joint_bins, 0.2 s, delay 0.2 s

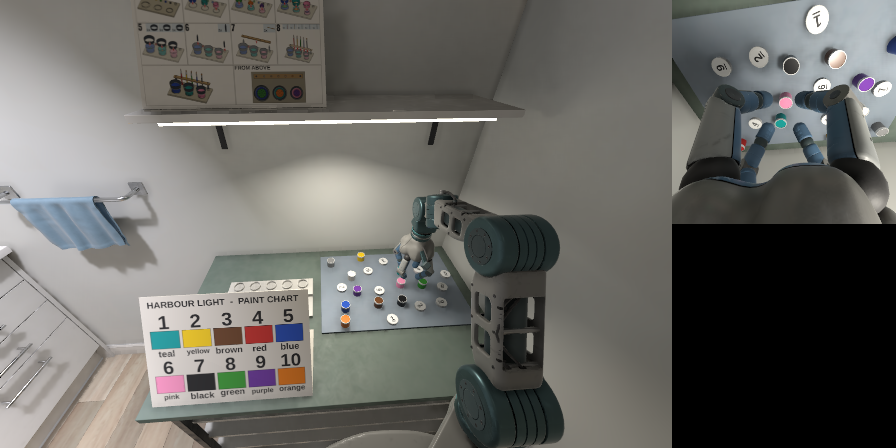R joints 47 -50 24 94 1 57 -39, 601 -104 950, 8 0 -100, 75 66 6, 47, tips 0 -33 158, 33 0 158, 0 33 158, -33 0 158. Torso joints 577. Base. Camera 28 162 1565, 81 -1 -59, -2 -100 0

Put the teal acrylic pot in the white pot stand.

115 147 157 98 127 129 123 74 128 128 128 128 128 128 128 128 128 128 128 128 128 128 128 128
